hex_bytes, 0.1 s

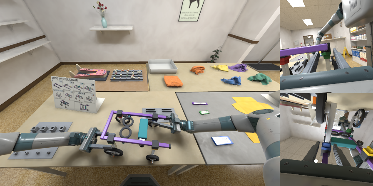R 101 556 343, -97 -23 12, -12 0 -99, 54. L -160 559 203, 97 -19 -12, -12 0 -99, 54. Base. Head 0 43. Camera 711, 0 68 73, 100 0 0

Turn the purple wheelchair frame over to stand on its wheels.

7D27FB73D800800800946826803734800800800945800800800800800
